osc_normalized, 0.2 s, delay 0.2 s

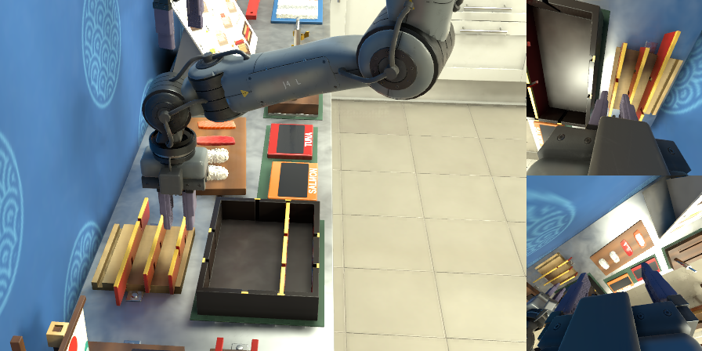R 536 -76 269, 0 0 -100, 0 -100 0, 94. L 396 202 81, 0 0 -100, 94 34 0, 24. Base. Camera -104 996 784, 34 -76 -56, -91 -41 0

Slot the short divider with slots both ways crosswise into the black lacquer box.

[0.000, 0.000, 0.000, 0.000, 0.000, 0.000, -1.00, 0.001, -0.005, -0.129, 0.000, 0.000, 0.000, 0.49, 0.000, 0.000, 0.000]
